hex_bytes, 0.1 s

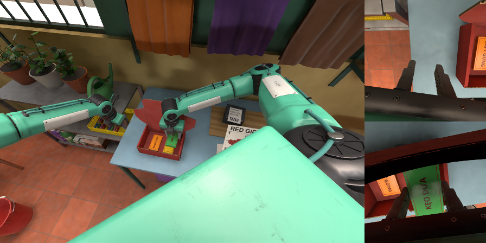R -45 660 385, 1 100 -1, 97 -1 -23, 54. L -329 646 437, 4 98 17, 92 3 -38, 35. Base. Head -30 54. Camera 790, 0 81 58, 100 0 0

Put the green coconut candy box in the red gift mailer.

8047A884B8008008009887FD7FE7FF800800800AF4800800800800800
